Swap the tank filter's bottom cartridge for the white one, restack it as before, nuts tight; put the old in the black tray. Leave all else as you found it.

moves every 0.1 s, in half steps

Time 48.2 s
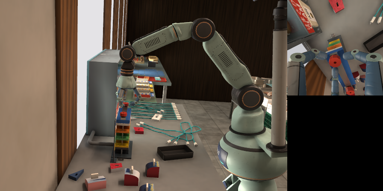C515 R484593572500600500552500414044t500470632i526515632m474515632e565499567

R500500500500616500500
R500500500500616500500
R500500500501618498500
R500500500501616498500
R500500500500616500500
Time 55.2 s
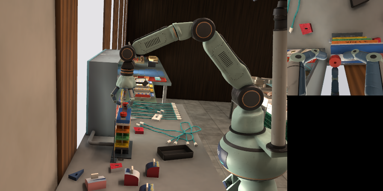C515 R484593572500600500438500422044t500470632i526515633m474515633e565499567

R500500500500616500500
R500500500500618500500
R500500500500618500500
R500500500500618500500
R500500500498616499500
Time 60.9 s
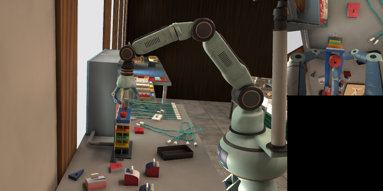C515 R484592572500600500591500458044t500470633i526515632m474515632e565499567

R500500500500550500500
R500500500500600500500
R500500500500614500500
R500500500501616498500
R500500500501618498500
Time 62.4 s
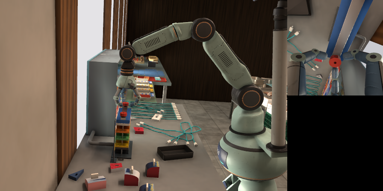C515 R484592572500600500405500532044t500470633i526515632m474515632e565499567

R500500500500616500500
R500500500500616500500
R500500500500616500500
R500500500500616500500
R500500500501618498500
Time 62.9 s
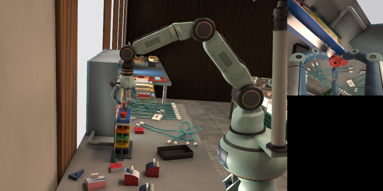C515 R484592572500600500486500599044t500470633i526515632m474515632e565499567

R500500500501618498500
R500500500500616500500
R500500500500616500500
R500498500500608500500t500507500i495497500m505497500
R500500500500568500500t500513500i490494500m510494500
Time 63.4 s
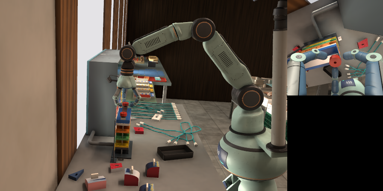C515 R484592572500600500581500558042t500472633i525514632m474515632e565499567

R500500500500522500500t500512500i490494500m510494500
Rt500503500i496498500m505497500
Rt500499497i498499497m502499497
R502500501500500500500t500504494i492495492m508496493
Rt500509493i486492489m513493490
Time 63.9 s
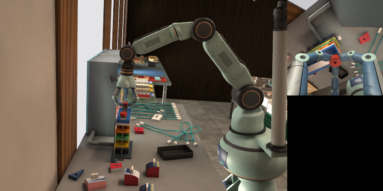C515 R484593572500600500587500550026t500479632i518510631m482510631e565499567

Ri488493491m511493492
R500498500500492500500t500511495i486492492m513493492
R500498500500450500500
R500496500500406500500
R501498498500388500500i487491491
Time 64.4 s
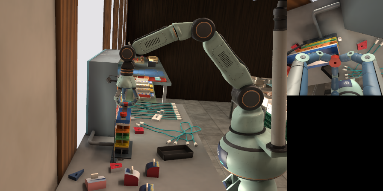C515 R484593572500600500563500578024t500480632i517511631m482510631e565499567

R501498498499384502500
R500498500499384502500
R500498500500382500500
R500498500500384500500
R500498500500384500500i487489490
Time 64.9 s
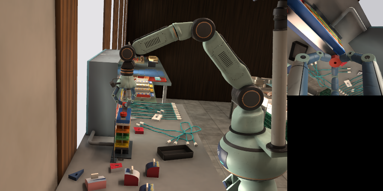C515 R484592572500600500459500591024t500480632i517511631m482510631e565499567

R500498500499382502500
R500498500497382501500
R500498500500384500500
R500498500500384500500
R500498500500384500500
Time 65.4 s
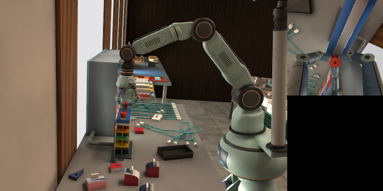C515 R484592572500600500400500504024t500480632i517510632m483510631e565499567

R500498500499384502500
R500498500499382502500
R500498500500382500500
R501500498500384500500
R501498498499384502500
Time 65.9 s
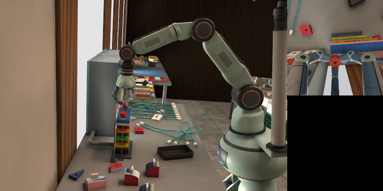C515 R484592572500600500452500412024t500480632i517510632m483510631e565499567

R500498500499384502500
R500500500499384502500
R501500498499382502500i488488489
R501498498499382502500
R501498498499384502500
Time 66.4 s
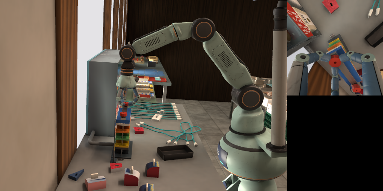C515 R484592572500600500557500418024t500480632i517510632m483510631e565499567

R500500500499392502500t500508496i490491493m510494494
R500500500500432500500t500503499i496497498m503498498
Rt500499500i500501500m499500500
R500500500500496500500t500497500i502502500m497502500
Rt500495500i504503500m496503500
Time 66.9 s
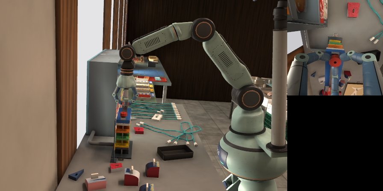C515 R484592572500600500591500457027t500478632i519511632m481510632e565499567

Rt500490501i508504500m492505500
Rt500493500
Rt500496500m496503501
hold
hold
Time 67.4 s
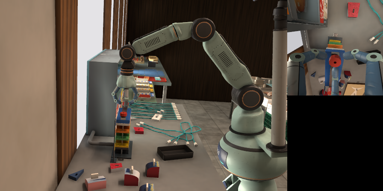C515 R484592572500600500590500457044t500470632i526515632m474515632e565499567

R500500500500550500500
R500500500500598500500
R500500500501616498500
R500500500501618498500
R500500500501616498500
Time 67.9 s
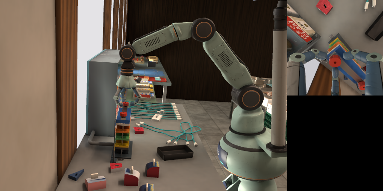C515 R484592572500600500521500402044t500470632i527515632m474515633e565499567

R500500500500616500500
R500500500500616500500
R500500500501616498500
R500502500501616498500
R500502500500616500500
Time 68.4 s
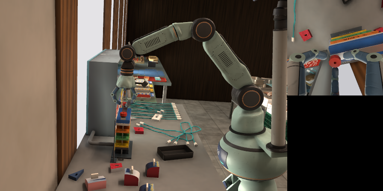C515 R484593572500600500422500438044t500470632i527515632m474515633e565499567

R500500500500618500500
R500500500499616497500
R500500500499616497500
R500500500500616500500
R500500500502618501500
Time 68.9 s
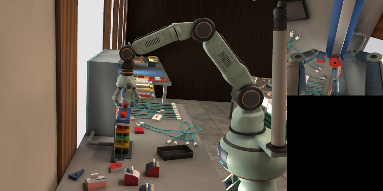C515 R484592572500600500409500542044t500470632i527515632m474515633e565499567

R500500500501616498500
R500500500501616498500
R500500500500618500500
R500500500500618500500
R500500500500618500500
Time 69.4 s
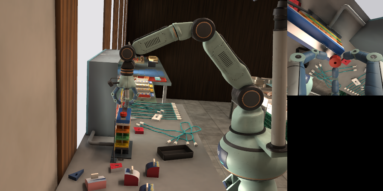C515 R484592572500600500497500600044t500470632i527515632m474515633e565499567

R500500500501616498500
R500500500501616498500
R500500500500616500500
R500500500500608500500t500504500i495497500m505497500
R500500500500566500500t500510500i490494500m510494500
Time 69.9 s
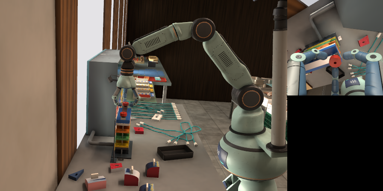C515 R484592572500600500584500554040t500472632i525514632m476514633e565499567

R500500500500524500500t500513500i490494500m510494500
Rt500511500i491495500m506496500
Rt500499499i498499498m503498498
Rt500501496i494497494m507495493
R500502500500492500500t500504495i491495492m511494491
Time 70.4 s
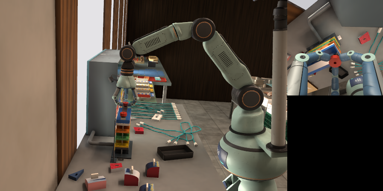C515 R484593572500600500586500551025t500479631i518510631m482510632e565499567

R500500500500452500500m509495493
R500498500500408500500m510495494
R500496500500386500500t500506497i490495494m511494493
R500496500499384502500t500507496i489494493m513493492
R498498499499382502500i488494492m513493491
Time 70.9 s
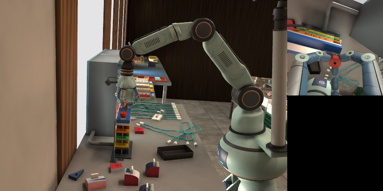C515 R484593572500600500514500599024t500480631i517509631m483510631e565499567

R500498500499382502500
R501496498499382502500
R501496498500384500500
R501496498500384500500i489493492
R501496498499382502500
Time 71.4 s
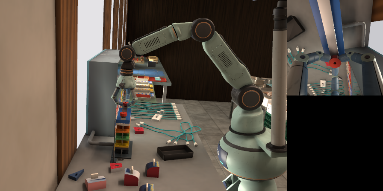C515 R484593572501600500417500556024t500480631i517510631m483510631e564499567

R501496498499384502500
R501496498499382502500
R501496498499382502500
R502496501499384502500
R502496501499384502500
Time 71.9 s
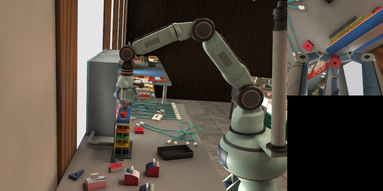C515 R484593572500600500413500451023t500480631i517509631m483510631e565499567

R500496500499382502500
R500496500500384500500
R502498501502384501500
R502498501499382502500
R500496500499382502500
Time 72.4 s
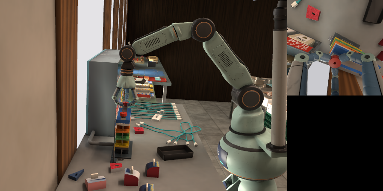C515 R484593572500600500505500400023t500480631i517509630m483510631e565499567

R500496500499382502500
R500500500500384500500
R500502500500384500500
R500500500499392502500
R500496500499432502500
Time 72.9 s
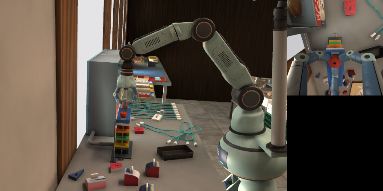C515 R484592572500600500588500453023t500479631i517509630m483509631e565499567

R500492500500476500500
Rt500506496i491495495m511495494
Rt500504498i494497497m508496496
hold
Ri493497496
R500498500t500504498i494497497m507496496
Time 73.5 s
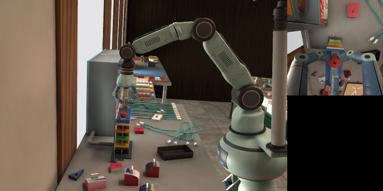C515 R484591572500600500590500457024t500479631i518509631m483510631e565499567

R500490500t500503499i495498498m506497497
R500482500t500502498i496499498m504498497
Rt500501499i497499498m504498498
R502496501m503498498
Ri497500499
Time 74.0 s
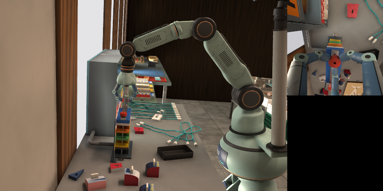C515 R484589572500600500590500457025t500478631i518509631m483510631e566498567

R500500500i498500499m502499499
R500498500t500501500
R507486504500504500500
R520480509500514500500
R543498521500540500500
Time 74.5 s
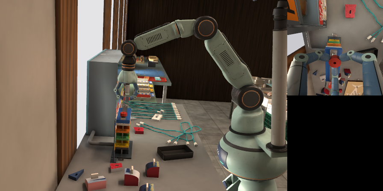C515 R486586573500600500588500453026t500478631i518510631m482510632e568496567

R563522532500566500500t500501499
R567536532501584498500
R560540528501590498500t500502499i497499499m503498498
R555542525501592498500t500502499i497498498m504498498
R550540525501592498500i496498498
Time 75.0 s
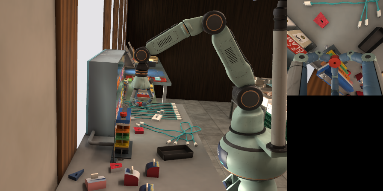C515 R502596581500600500531500405026t500478631i518509631m482510631e577490569

R548538524501592498500t500505499i494497498m507497498
R545538522500592500500
R541540520500592500500
R540544519501592498500t500504498m506496496
R540548519499592497500i494497497
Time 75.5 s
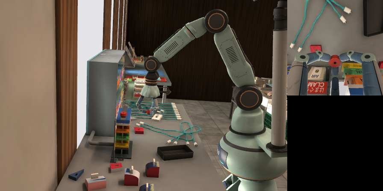C515 R515607587500600500447500415025t500479632i518509632m483510633e580489571

R539552516499592497500
R534560516501592498500
R533568515501592498500
R527580513500588500500
R522588510500578500500
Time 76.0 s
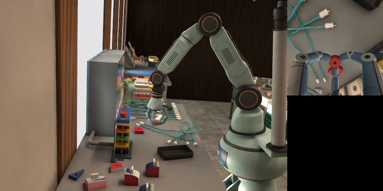C515 R524625591500600499401500485024t500479632i518509632m483510632e573493575

R514578508500548500500
R507560504502518501500
R504542502
R501524498t500503498i495498497m505497497
R500516500t500502499i496499498m504497498
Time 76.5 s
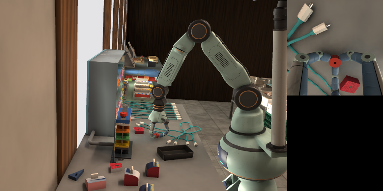C515 R526640592500600500400500508025t500479632i518509632m483510632e564501578

R500510500
hold
Ri496498498
R500502500t500503498i495498497m505497497
Rt500502499i496498498m504498498
Ri497499499m503498499
Rt500501500i499500500m501499500
Rt500499500i501501500m499500500
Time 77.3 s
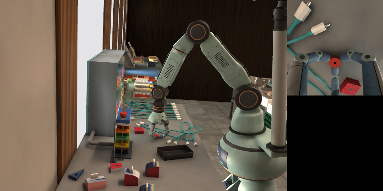C515 R526641592499600500400499507026t500479632i518510632m482510632e563502578

Rt500497500i503502500m497502500
Rt500495500i504503500m496503500
Rt500490502i507505500m492505500
Rt500494501
Rm496502500
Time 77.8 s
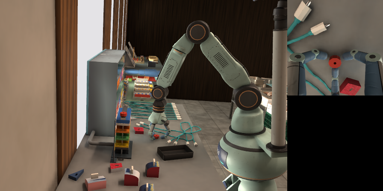C515 R526641592500600500400500507043t500470633i525514632m474515632e563502578

R500498500i501501501m499501500
R500486500
R500470500501502498500
R497444496501512498500
R492422489500524500500
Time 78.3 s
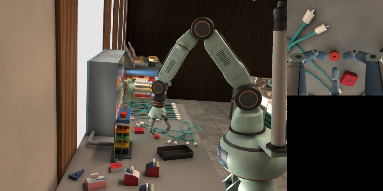C515 R525632591500600500401500514044t500470633i526515633m474515632e568498576

R485410481500544500500
R479406472500564500500
R469410461498578499500
R463420450498586499500
R458430443499590497500
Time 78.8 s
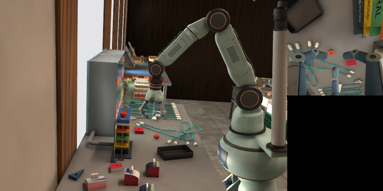C515 R518608581500600500432500573044t500470633i526515633m474515632e581488570

R455438439499592497500
R454448439500594500500
R451452435500594500500
R449456431500594500500
R446460428500594500500
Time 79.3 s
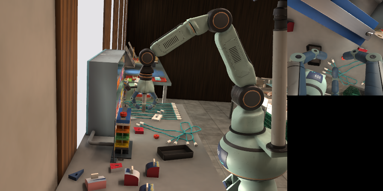C515 R504594563500600501513499599044t500470633i526515633m474515632e580488564

R445462425498592499500
R443462424498586499500
R443462424500576500500
R443464424500564500500
R450472432500542500500
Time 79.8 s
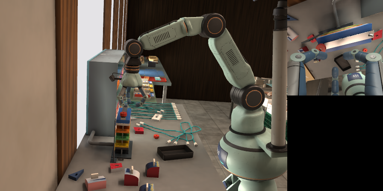C515 R489584542501600500574499567044t500470633i526515633m474515632e571494557

R459482446499520502500
R473496465499508502500
R485506481
R493508492
hold
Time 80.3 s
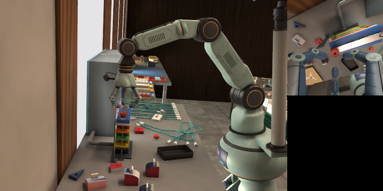C515 R483583535500600500578500562044t500470633i526515633m474515632e565499553

R500502500
hold
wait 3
R500512500
R500526500
R497536501
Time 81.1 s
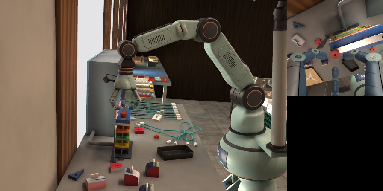C515 R484586535500600500578500562044t500470633i526515633m474515632e565500553

R497536501
R500530500
R502522501t500507500i495497500m505497500
Rt500513500i489494500m510494500
R500504500t500512500i489494500m510494500
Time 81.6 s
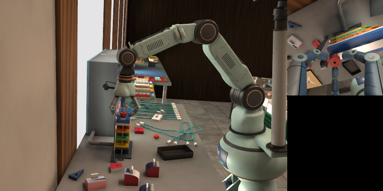C515 R483593535500600500578500562034t500476633i522513633m478513633e563501553

Rt500499499i498499499m501499499
Rt500501497i496498496m504497496
Rt500506495i490494492m510494492
R500500500500492500500t500507496i491494493
R500498500500450500500t500507497i490494494m510494494
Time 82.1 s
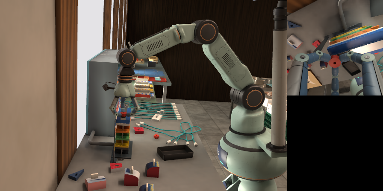C515 R483593535500600500577500564024t500479631i517510631m482510631e563501553

R500498500500406500500
R500498500499388502500m510495495
R501498498499384502500t500508496m511494494
R501498498500382500500t500509496i489493493m513494493
R500498500500382500500t500510494i487492491m514493491
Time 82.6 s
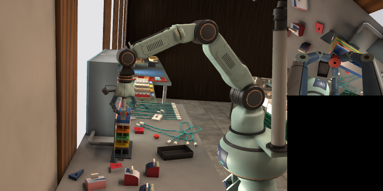C515 R483593535500600500487500599024t500480631i517510632m482510631e563501553

R502498501500384500500t500510494i486492490m515492490
R502498501499382502500
R502498501499384502500
R502498501500382500500
R502498501500384500500
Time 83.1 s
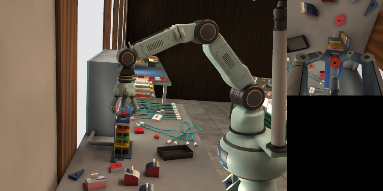C515 R483593535500600500405500532024t500480631i517510632m483510631e563501553

R502498501500384500500
R502498501500382500500
R501498503500382500500
R499498502499384502500
R499498502499384502500
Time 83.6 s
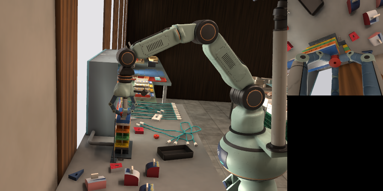C515 R483593535500600500429500429024t500480631i517510632m483510631e563501553

R499498502500384500500
R499498502500384500500
R499498502497382501500
R499498502499384502500
R499498502499384502500
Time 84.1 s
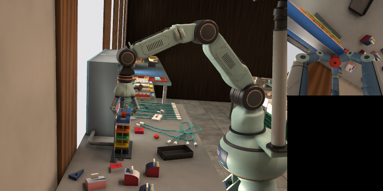C515 R483593535500600500531500405024t500480631i517510632m482511631e563501553

R500498500500382500500
R500498500500382500500
R500498500499390502500t500507496i489493493m511494493
R500498500499430502500t500503499i496498498m504498498
Rt500499500i501501500m499500500
